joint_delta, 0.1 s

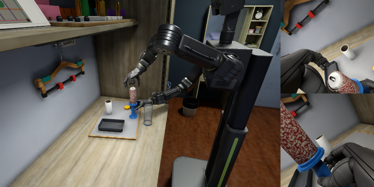R joints 20 11 -55 85 -43 -27 150, 541 94 76, 40 88 -26, 91 -42 0, 18, tips 12 21 105, 19 52 105, 5 52 105, -9 36 47, -18 35 43. L joints 118 24 -125 108 71 -71 112, 540 101 245, -1 0 -100, -91 -41 0, 58, tips 12 -4 105, 20 -74 105, 6 -74 105, -8 -34 55, -18 -33 50. Torso joints 818. Base. Camera 292 941 634, 21 -87 -45, -97 -23 1

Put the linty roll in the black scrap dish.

R499498501496495502502485t498527490i498485494m500488495r500500500l500500500 L489497495496489505507494t500495500i500505500m500505500r500500499l500500500 B500500500
